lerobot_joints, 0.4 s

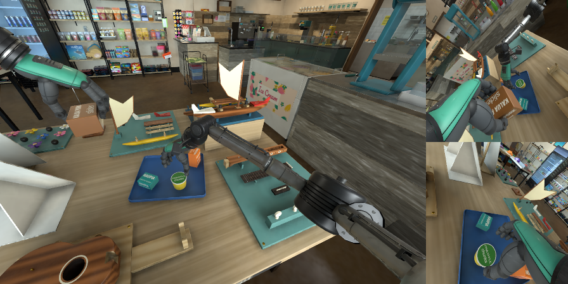R joints 66 15 -58 77 62 -66 -5, 566 62 99, -7 4 -100, 58 82 0, 77, tips 15 1 124, 21 93 126, 4 93 125, -12 94 122, -28 95 107. L joints 77 48 -31 87 92 -99 -38, 536 251 338, 9 3 -100, -34 94 0, 53, tips 15 -14 124, 21 -81 125, 4 -81 125, -12 -81 122, -27 -80 109. Torso joints 240. Base. Camera 148 -12 526, 79 -11 -60, -13 -99 2
{"right_j1.pos": 66.0, "right_j2.pos": 14.7, "right_j3.pos": -58.2, "right_j4.pos": 76.7, "right_j5.pos": 61.9, "right_j6.pos": -65.9, "right_j7.pos": -4.6, "right_grip.pos": 80, "right_thumb_x.pos": 15.1, "right_thumb_y.pos": 0.7, "right_thumb_z.pos": 124.4, "right_index_x.pos": 20.9, "right_index_y.pos": 92.6, "right_index_z.pos": 125.5, "right_middle_x.pos": 4.1, "right_middle_y.pos": 92.6, "right_middle_z.pos": 125.3, "right_ring_x.pos": -12.4, "right_ring_y.pos": 93.7, "right_ring_z.pos": 121.6, "right_little_x.pos": -28.1, "right_little_y.pos": 94.9, "right_little_z.pos": 107.0, "left_j1.pos": 77.0, "left_j2.pos": 47.5, "left_j3.pos": -31.4, "left_j4.pos": 86.6, "left_j5.pos": 91.6, "left_j6.pos": -99.3, "left_j7.pos": -37.9, "left_grip.pos": 55, "left_thumb_x.pos": 15.2, "left_thumb_y.pos": -13.5, "left_thumb_z.pos": 124.0, "left_index_x.pos": 21.1, "left_index_y.pos": -81.2, "left_index_z.pos": 125.2, "left_middle_x.pos": 3.9, "left_middle_y.pos": -81.1, "left_middle_z.pos": 125.4, "left_ring_x.pos": -12.2, "left_ring_y.pos": -80.5, "left_ring_z.pos": 121.5, "left_little_x.pos": -27.3, "left_little_y.pos": -79.9, "left_little_z.pos": 108.9, "t1.pos": 239.6, "forward.pos": 0.0, "left.pos": 0.0, "turn_left.pos": 0.0}

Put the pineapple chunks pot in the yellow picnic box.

{"right_j1.pos": 62.7, "right_j2.pos": 14.6, "right_j3.pos": -60.8, "right_j4.pos": 73.2, "right_j5.pos": 61.4, "right_j6.pos": -60.0, "right_j7.pos": -7.5, "right_grip.pos": 80, "right_thumb_x.pos": 15.3, "right_thumb_y.pos": 1.2, "right_thumb_z.pos": 124.0, "right_index_x.pos": 20.9, "right_index_y.pos": 92.6, "right_index_z.pos": 125.0, "right_middle_x.pos": 4.1, "right_middle_y.pos": 92.3, "right_middle_z.pos": 125.3, "right_ring_x.pos": -12.4, "right_ring_y.pos": 93.6, "right_ring_z.pos": 121.6, "right_little_x.pos": -28.1, "right_little_y.pos": 94.9, "right_little_z.pos": 107.0, "left_j1.pos": 77.1, "left_j2.pos": 47.5, "left_j3.pos": -31.3, "left_j4.pos": 86.7, "left_j5.pos": 91.6, "left_j6.pos": -99.4, "left_j7.pos": -37.8, "left_grip.pos": 39, "left_thumb_x.pos": 14.2, "left_thumb_y.pos": -31.5, "left_thumb_z.pos": 122.0, "left_index_x.pos": 21.0, "left_index_y.pos": -71.9, "left_index_z.pos": 124.4, "left_middle_x.pos": 4.0, "left_middle_y.pos": -76.0, "left_middle_z.pos": 124.0, "left_ring_x.pos": -12.5, "left_ring_y.pos": -78.1, "left_ring_z.pos": 121.7, "left_little_x.pos": -27.7, "left_little_y.pos": -79.3, "left_little_z.pos": 109.1, "t1.pos": 239.3, "forward.pos": 0.0, "left.pos": 0.0, "turn_left.pos": 0.0}
